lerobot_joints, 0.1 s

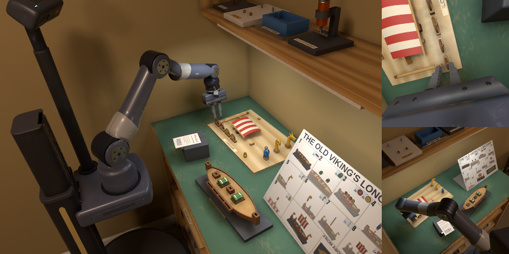R joints -25 55 57 -10 73 114, 591 207 68, 1 -18 -98, -100 -7 1, 20. Torso joints 499. Base. Camera 97 -1007 891, 23 80 -56, 93 -35 -12
{"j1.pos": -24.9, "j2.pos": 54.7, "j3.pos": 56.6, "j4.pos": -9.7, "j5.pos": 72.8, "j6.pos": 114.3, "grip.pos": 18, "t1.pos": 498.6, "forward.pos": 0.0, "left.pos": 0.0, "turn_left.pos": 0.0}

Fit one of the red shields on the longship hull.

{"j1.pos": -24.8, "j2.pos": 54.5, "j3.pos": 57.0, "j4.pos": -9.8, "j5.pos": 72.5, "j6.pos": 114.2, "grip.pos": 18, "t1.pos": 498.7, "forward.pos": 0.1, "left.pos": 0.1, "turn_left.pos": 0.0}
